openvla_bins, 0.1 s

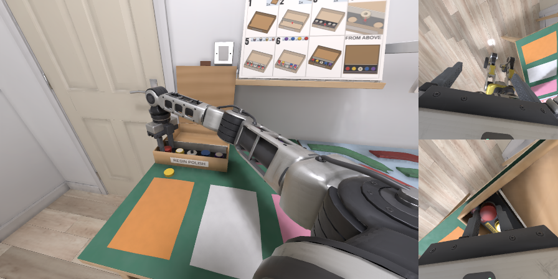R -177 33 583, 0 87 50, 58 -41 70, 35. L -367 10 -31, 0 87 50, 74 -33 58, 110. Base. Head -42 30. Camera 371, 0 -87 -50

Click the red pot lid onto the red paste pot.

128 125 127 128 128 128 66 128 128 128 128 128 128 255 128 128 128 128 128
